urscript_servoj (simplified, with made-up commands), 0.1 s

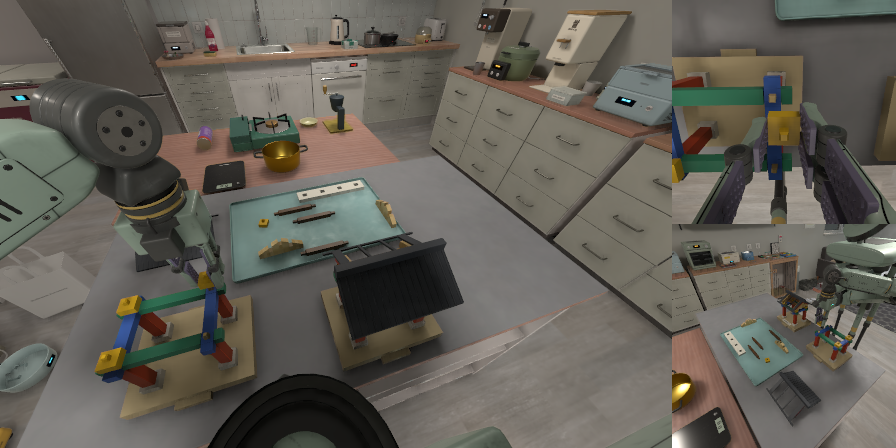R joints -94 111 59 128 54 99 -41, 513 114 1002, 1 0 -100, -3 -100 0, 25. Torso joints 604. Base. Camera 234 -25 1337, 68 -21 -70, -30 -95 0
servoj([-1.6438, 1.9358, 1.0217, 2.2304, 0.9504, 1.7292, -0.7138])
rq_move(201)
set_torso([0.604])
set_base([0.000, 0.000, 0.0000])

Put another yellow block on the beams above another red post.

servoj([-1.7663, 1.8904, 0.9333, 2.3167, 0.8914, 1.7716, -0.7096])
rq_move(220)
set_base([0.000, 0.000, -0.0001])
